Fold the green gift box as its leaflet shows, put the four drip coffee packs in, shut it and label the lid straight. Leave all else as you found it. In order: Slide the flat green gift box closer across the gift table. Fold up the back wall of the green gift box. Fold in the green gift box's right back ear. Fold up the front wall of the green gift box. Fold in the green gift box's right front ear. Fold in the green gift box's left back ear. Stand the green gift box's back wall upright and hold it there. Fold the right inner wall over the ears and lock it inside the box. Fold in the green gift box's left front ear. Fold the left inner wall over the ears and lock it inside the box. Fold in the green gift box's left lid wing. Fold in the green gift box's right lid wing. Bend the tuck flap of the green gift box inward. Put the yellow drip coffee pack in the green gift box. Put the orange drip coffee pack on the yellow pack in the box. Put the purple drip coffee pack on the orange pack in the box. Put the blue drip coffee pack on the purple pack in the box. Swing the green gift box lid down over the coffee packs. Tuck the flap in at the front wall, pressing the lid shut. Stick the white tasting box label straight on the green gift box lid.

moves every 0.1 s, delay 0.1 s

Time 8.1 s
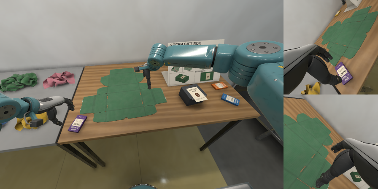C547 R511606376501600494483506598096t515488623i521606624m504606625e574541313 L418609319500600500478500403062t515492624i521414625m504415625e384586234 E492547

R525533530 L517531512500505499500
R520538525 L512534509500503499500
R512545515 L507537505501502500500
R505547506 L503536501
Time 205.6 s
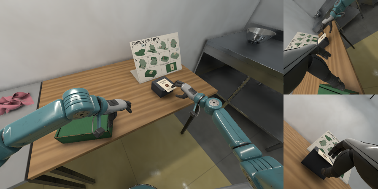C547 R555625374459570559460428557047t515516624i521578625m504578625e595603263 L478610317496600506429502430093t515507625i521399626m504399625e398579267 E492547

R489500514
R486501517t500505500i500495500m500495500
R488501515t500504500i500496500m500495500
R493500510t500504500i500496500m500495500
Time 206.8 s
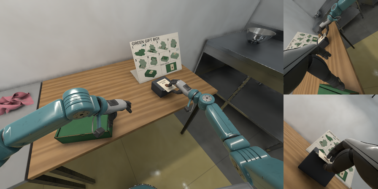C547 R549625381459570559460428557014t516532625i521562625m504560625e589603270 L478610317496600506429502430093t515507625i521399626m504399625e398579267 E492547

Rt499505500i500495500m500495500
Rt499505500i500495500m500495500
Rt500501500i500495500m500499500
R499501500i500495500m500500499
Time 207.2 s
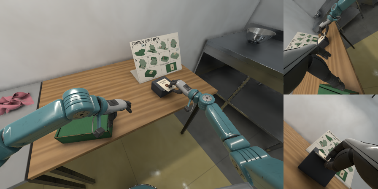C547 R549625381459569559460428557005t515536625i521556626m504556626e589603270 L478610317496600506429502430093t515507625i521399626m504399625e398579267 E492547

Rt500504499i500499500m500497499
Rt501510497i500496498m500495498
Rt501515495i499494497m500494498
Rt502514495i499492496m500493497
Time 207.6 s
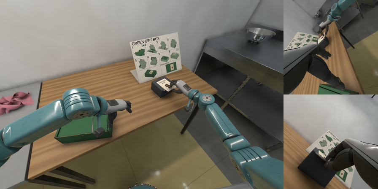C547 R549625381459569559461428557003t515537625i521555626m504556626e589603270 L478610317496600506429502430093t515507625i521399626m504399625e398579267 E492547

R500499500500500500500i499491496m501492496
R500493500502501501500t501509497
R500486500503501502500
R501480498504500503500
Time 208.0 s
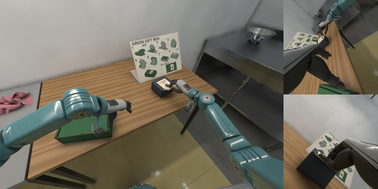C547 R549623381459568560461427556000t515542623i520554625m505554625e589603269 L478610317496600506429502430093t515507625i521399626m504399625e398579267 E492547

R503476496505500504500m500495498
R505474494506500504500
R505471493507500505500
R506468491507500505500e508501491
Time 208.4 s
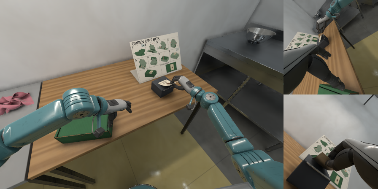C547 R550614380456562565465421551000t515542623i520553624m505553625e590604267 L478610317496600506429502430093t515507625i521399626m504399625e398579267 E492547

R507465489507500505500
R508464488506500504500
R507471490505500503500
R503485495
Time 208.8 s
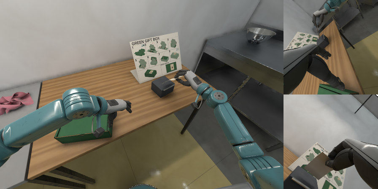C547 R553597375452552571471414543000t515542623i520553624m505553625e596603262 L478609317496600506429502430093t515507625i521399626m504399625e398579267 E492547

hold
hold
R500500500
hold
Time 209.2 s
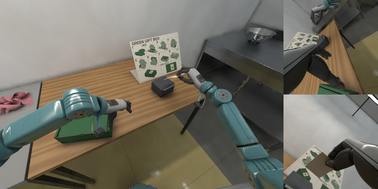C547 R553595374452550572472414542000t515542623i520553624m505553625e596603262 L478609317496600506429502430093t515507625i521399626m504399625e398579267 E492547

B498506500
B494518500
B489531499
B486542499
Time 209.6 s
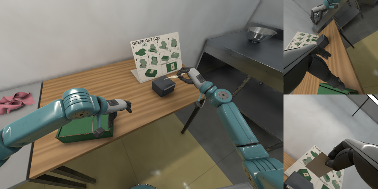C547 R553596374451550571472414542000t515542623i520553624m505553625e595603261 L477609316496600506429501430093t515507625i521399626m504399625e397579267 E492547

B483550499
B481555498
B480558498
B480559498
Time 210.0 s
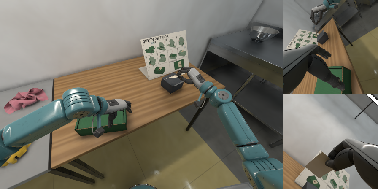C547 R553595374452550572472414541000t515542623i520553624m505553625e593603260 L478609317496600506429502430093t515507625i521399626m504399625e395579265 E492547

B481556498
B483549499
B485541499
B489531499
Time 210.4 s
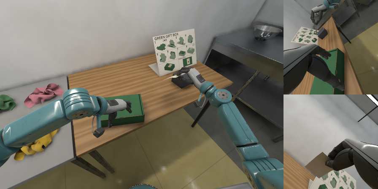C547 R553595374452550572472414541000t515542623i520553624m505553625e594603261 L478609317496600506429502430093t515507625i521399626m504399625e397579266 E492547

B494519499
hold
hold
Rm500495498
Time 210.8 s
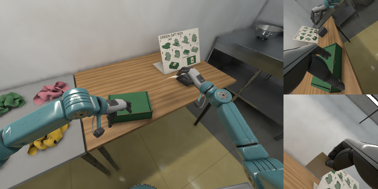C547 R553595374452550572472414542000t515542623i520553624m505553625e596603262 L478609317496600506429502430093t515507625i521399626m504399625e399579267 E492547

hold
hold
hold
hold
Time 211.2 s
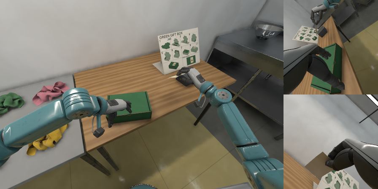C547 R553595374452550572472414541000t515542623i520553624m505552625e596603262 L478609317496600506429502430093t515507625i521399626m504399625e399579267 E492547

hold
R497500499 L498500503500501500500t500501500m500499500
R483501495501503500500 L490501517498505501500t500505498i500496498m500494500
R467503490502506500500 L482501532496510503500
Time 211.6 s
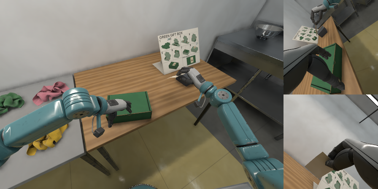C547 R553595374452550572472414541000t515542623i520553624m505552625e596603262 L478609317496600506428502430093t515507624i521399626m504399625e398579267 E492547

R457500488503507501500e515492499 L478501538496512503500i500496499
R463497489504505501500e538471515 L482500532497510502500m500499500
R476500491502504500500e535469519 L486500524498507501500
R483505493500505500500e514484513 L488501520498506501500
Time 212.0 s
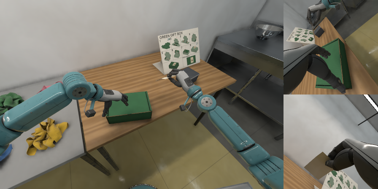C547 R538595370457547577476412540000t515542623i520553624m505552625e602599263 L470610330493600502419496441096t515512623i521394624m504393625e399573272 E492547

R480503493500504500500e498498507 L488501520498506501500
R479501494501504500500e492503505 L489501519498506502500
R478501493501504500500 L488500521498507502500
R469502491502505500500 L483501530497509503500
